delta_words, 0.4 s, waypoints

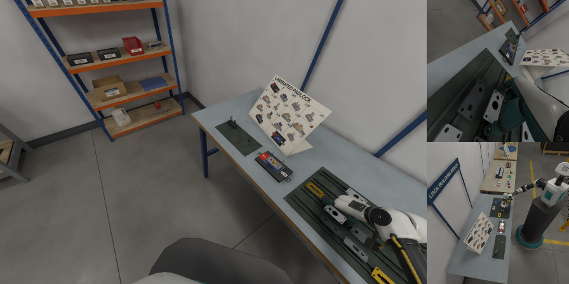R 497 671 233, 17 98 11, -55 0 84, 59, tips 14 -4 125, 15 96 126, 7 44 75, -10 40 66, -22 39 59. Base. Camera 691, 0 73 69, 100 0 0

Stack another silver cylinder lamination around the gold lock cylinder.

R down 3 close 4t501506500i500494500m500500499r500500499l500500500
